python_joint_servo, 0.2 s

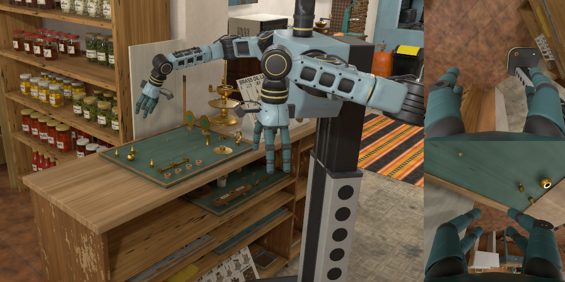R joints 60 71 -71 91 63 -65 -42, 546 -453 171, 36 -17 -92, 40 92 -1, 42, tips 19 -29 131, 19 29 131, -19 29 131, -19 -29 131. L joints 93 116 -74 133 -78 105 -72, 263 429 335, 0 0 -100, 0 -100 0, 112, tips 19 66 131, 19 -66 131, -19 -66 131, -19 66 131. Torso joints 782. Base. Camera 552 1350 751, -15 -92 -37, -99 16 1
right.servo_j([1.055, 1.247, -1.231, 1.594, 1.101, -1.137, -0.739])
right.gripper.move(0.042)
right.move_thumb(0.019, -0.029, 0.131)
right.move_index(0.019, 0.029, 0.131)
right.move_middle(-0.019, 0.029, 0.131)
right.move_ring(-0.019, -0.029, 0.131)
left.servo_j([1.625, 2.020, -1.291, 2.318, -1.361, 1.826, -1.249])
left.gripper.move(0.112)
left.move_thumb(0.019, 0.066, 0.131)
left.move_index(0.019, -0.066, 0.131)
left.move_middle(-0.019, -0.066, 0.131)
left.move_ring(-0.019, 0.066, 0.131)
torso.move(0.782)
base.move(0.000, 0.000, 0.000)

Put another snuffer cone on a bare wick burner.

right.servo_j([1.035, 1.067, -1.306, 1.484, 0.953, -1.045, -0.633])
right.gripper.move(0.043)
right.move_thumb(0.019, -0.030, 0.131)
right.move_index(0.019, 0.030, 0.131)
right.move_middle(-0.019, 0.030, 0.131)
left.servo_j([1.626, 2.019, -1.290, 2.317, -1.359, 1.829, -1.249])
